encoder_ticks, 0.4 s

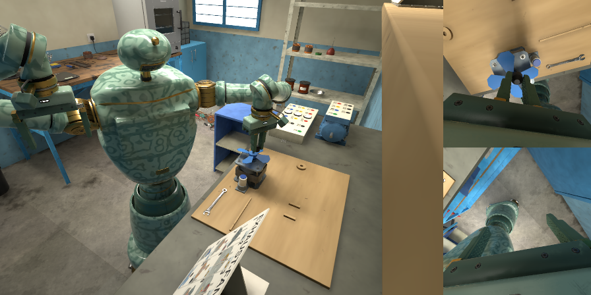R joints 154 64 -93 122 -105 148 -172, 318 -278 316, 0 0 -100, 0 -100 0, 110. L joints 107 61 -71 120 -130 139 8, 428 276 179, 1 1 -100, -1 -100 -1, 21. Torso joints 239. Base. Camera 946 -193 633, -71 44 -56, 51 86 3
3797,2772,994,3439,856,3727,87,110,3264,2739,1238,3413,564,3630,2135,21,239,0,0,2048

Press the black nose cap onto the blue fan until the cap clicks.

3798,2772,994,3439,855,3727,87,110,3266,2775,1255,3467,588,3644,2149,0,239,0,0,2048
